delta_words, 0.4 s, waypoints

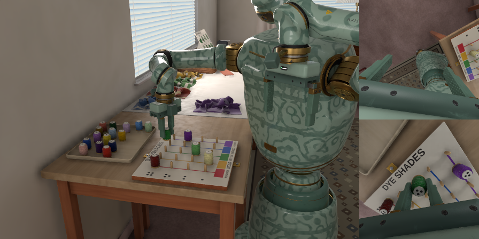R -61 444 1073, 0 100 0, 71 0 70, 30. L 240 248 696, 0 100 0, -51 0 86, 110. Base. Camera 524, -1 35 94, 100 3 0

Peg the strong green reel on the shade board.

R right 49 up 1 near 39 tipaway 0 close 6 L right 0 tipaway 0
